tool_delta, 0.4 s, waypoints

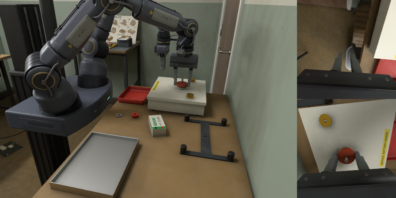R 147 312 832, 0 100 0, -97 0 23, 47. L 79 314 1063, 0 100 0, -23 0 -97, 22. Base. Camera 1254, 0 43 90, 100 -1 0

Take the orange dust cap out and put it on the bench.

R500499455500500500491 L500500500 B500500500
